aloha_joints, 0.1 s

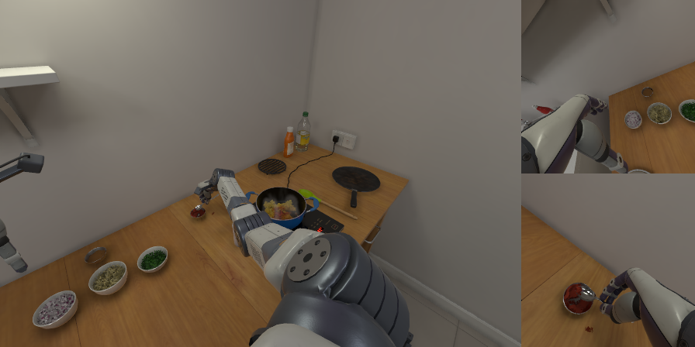R joints 42 31 25 39 26 -50 -30, 653 -626 863, 14 0 -99, 95 -28 13, 2, tips 15 39 125, 24 55 125, 6 55 126, -11 43 57, -22 41 52. L joints 84 0 -65 77 43 -98 63, 619 -83 1167, 0 0 -100, -100 0 0, 96, tips 15 12 123, 21 -106 124, 4 -106 125, -13 -107 122, -28 -104 102. Torso joints 767. Base. Head -63 33. Camera 91 -79 1499, 38 -75 -55, -89 -46 0
[1.472, 0.009, -1.136, 1.347, 0.744, -1.719, 1.103, 1.00, 0.015, 0.012, 0.123, 0.021, -0.106, 0.124, 0.004, -0.106, 0.125, -0.013, -0.107, 0.122, -0.028, -0.104, 0.102, 0.737, 0.541, 0.442, 0.675, 0.455, -0.868, -0.532, 0.02, 0.015, 0.039, 0.125, 0.024, 0.055, 0.125, 0.006, 0.055, 0.126, -0.011, 0.043, 0.057, -0.022, 0.041, 0.052, 0.767, 0.000, 0.000, 0.000, -1.098, 0.577]

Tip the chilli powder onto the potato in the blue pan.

[1.472, 0.009, -1.136, 1.347, 0.744, -1.719, 1.103, 1.00, 0.015, 0.012, 0.123, 0.021, -0.106, 0.124, 0.004, -0.106, 0.125, -0.013, -0.107, 0.122, -0.028, -0.104, 0.102, 0.736, 0.542, 0.442, 0.676, 0.455, -0.868, -0.532, 0.00, 0.015, 0.048, 0.122, 0.023, 0.052, 0.124, 0.005, 0.050, 0.123, -0.011, 0.043, 0.057, -0.021, 0.041, 0.052, 0.767, 0.000, 0.000, 0.000, -1.097, 0.577]
